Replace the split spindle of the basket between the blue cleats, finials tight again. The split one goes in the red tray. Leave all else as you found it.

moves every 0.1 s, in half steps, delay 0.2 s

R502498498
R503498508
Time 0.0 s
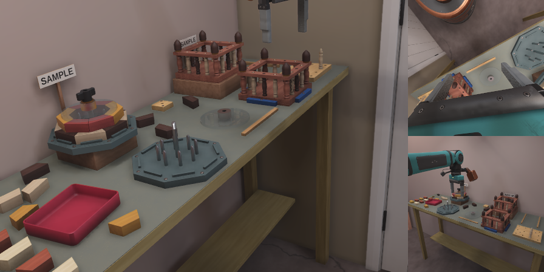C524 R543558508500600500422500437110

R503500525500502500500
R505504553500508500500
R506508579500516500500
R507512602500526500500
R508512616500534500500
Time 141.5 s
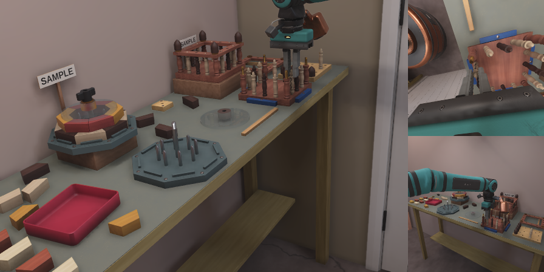C524 R555597560500600500417500556013

hold
hold
R502480498
R502458498
R502426498
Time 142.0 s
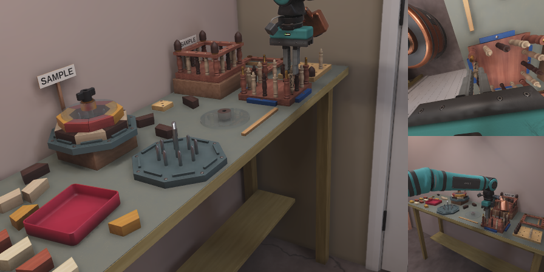C524 R555596560500600500417500556013

R500402498
R491394491500496500500
R481402477502492500500
R457430454502482498500
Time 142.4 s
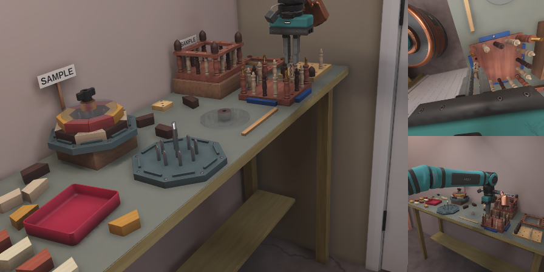C524 R555586560500600500417500556013

R438458434504472497500
R420484417506458497500
R412496410508448497500
R411500408508440497500
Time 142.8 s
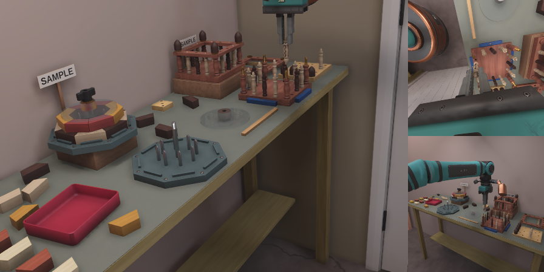C524 R549572554501600502412500548013

R409500410510438499500
R409500410510436499500
R409500410510436501500
R409500410510436501500
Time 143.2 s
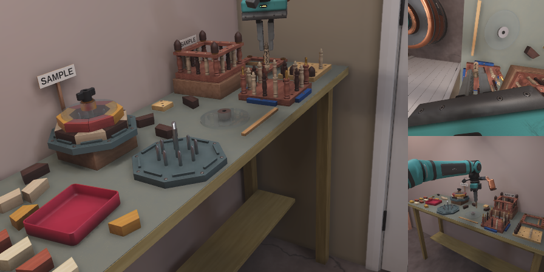C524 R533572539502600508401500517013

R409502410510436503500
R407500410509436505500
R407500408509436505500
R407498408509436507500
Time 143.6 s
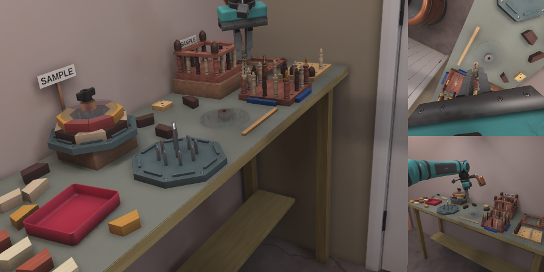C524 R517572523498599514402501478013

R407500408509434507500
R407500408507434509500
R405500407507436509500
R405500407505436511500
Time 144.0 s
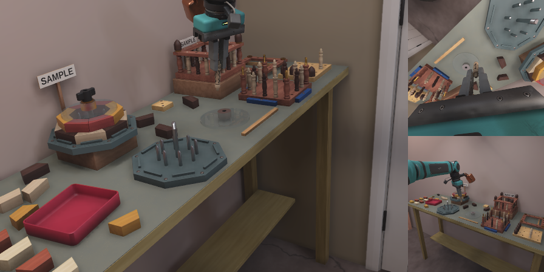C524 R500573507489598517418501442013

R405498407505436511500
R407498406504434513500
R405500405502436512500
R407500404502436512500
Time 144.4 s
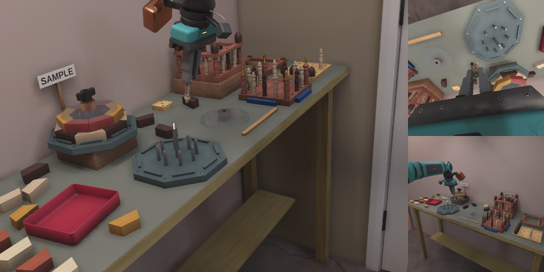C524 R484573491478596515447501415013

R407498404500436512500
R407500404500434512500
R407498404499436512500
R407500404497438512500
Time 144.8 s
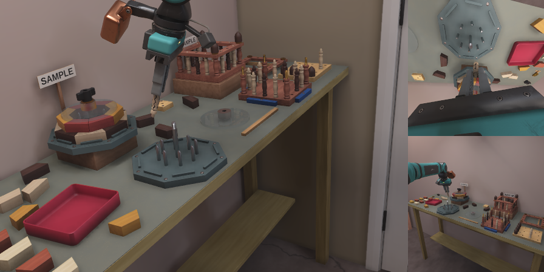C524 R467573474468594506483501401013

R408498402497442512500
R407498404497452510500
R409498404497462508500
R409500406495476505500
